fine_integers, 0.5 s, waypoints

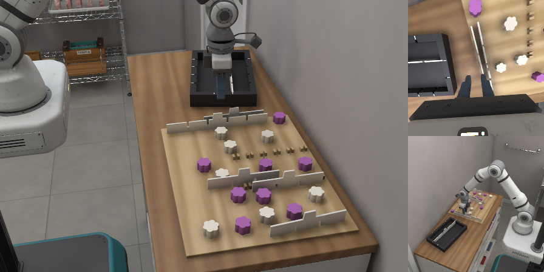R 575 -14 100, 0 1 -100, -17 -99 -1, 22. Base. Camera 325 -1080 723, 15 80 -57, 98 -19 -1
57468,-1427,10046,-31198,2694,-16,2228,0,0,0

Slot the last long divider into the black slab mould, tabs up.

56099,-5073,8786,-31402,178,49,2228,15,0,0
